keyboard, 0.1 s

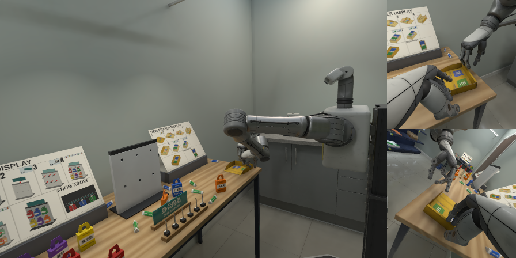R 338 498 1449, -7 100 -7, -65 -9 -75, 20, tips 16 33 134, 26 69 135, 7 69 135, -11 44 68. L 346 486 1272, 28 91 32, 76 0 -65, 41, tips 15 -26 134, 26 -111 135, 7 -55 136, -11 -43 71. Base. Camera 553, -1 17 99, 100 7 0

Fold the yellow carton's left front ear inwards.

R> d2 r1 w5 ring 0 -1 2 L> d1 x3 thumb 0 -1 0
